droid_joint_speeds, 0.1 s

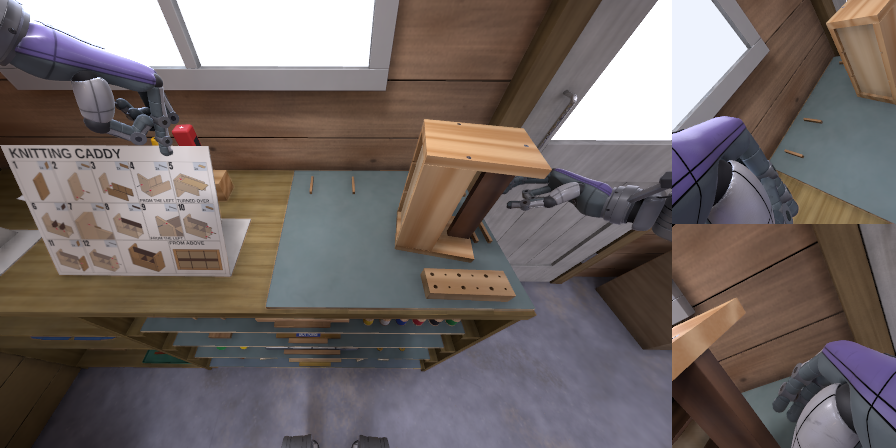R joints 88 85 -83 87 165 -32 -19, 524 -369 180, 18 84 -50, 98 -21 0, 38, tips 15 20 124, 24 73 125, 6 73 125, -10 40 66. L joints 113 74 -58 117 97 -80 11, 446 246 335, 0 0 -100, -82 57 0, 0, tips 21 -44 80, 17 -47 124, 6 -43 75, -10 -41 66. Torso joints 441. Base. Head 1 49. Camera 160 1 501, 66 1 -75, 1 -100 0

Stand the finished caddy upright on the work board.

[-0.09, -0.04, 0.06, 0.05, 0.00, 0.10, -0.02, 0.60, 0.000, 0.000, 0.000, 0.000, 0.000, 0.000, 0.000, 0.000, 0.000, 0.000, 0.000, 0.000, 0.00, 0.00, 0.00, 0.00, 0.00, 0.00, 0.00, 1.00, 0.000, 0.000, 0.000, 0.000, 0.000, 0.000, 0.000, 0.000, 0.000, 0.000, 0.000, 0.000, 0.000, 0.000, 0.000, 0.00, 0.00, 0.00]
